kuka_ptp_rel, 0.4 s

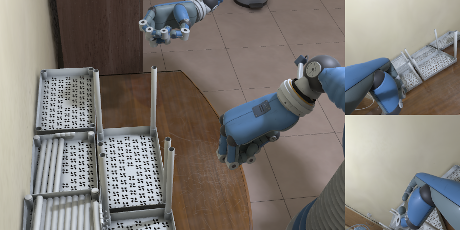R joints 106 65 48 95 61 -33 -61, 763 -295 1022, 15 99 0, 99 -15 0, 11, tips 30 49 176, 31 102 178, 11 70 119, -18 64 106. L joints 118 50 73 120 -108 -72 73, 647 219 995, 0 0 -100, -100 0 0, 0, tips 37 -70 129, 32 -76 198, 10 -70 120, -18 -65 106. Torso joints 165. Camera 989 1123 1978, -13 -73 -67, -99 15 4

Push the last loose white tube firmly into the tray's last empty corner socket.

R: PTP_REL {A1 2.14, A2 1.59, A3 -2.56, A4 -1.98, A5 -4.31, A6 -2.52, A7 4.66}
R: GRIP(11.4)
L: PTP_REL {A1 -0.03, A2 0.03, A3 -0.01, A4 -0.04, A5 0.00, A6 0.06, A7 -0.06}
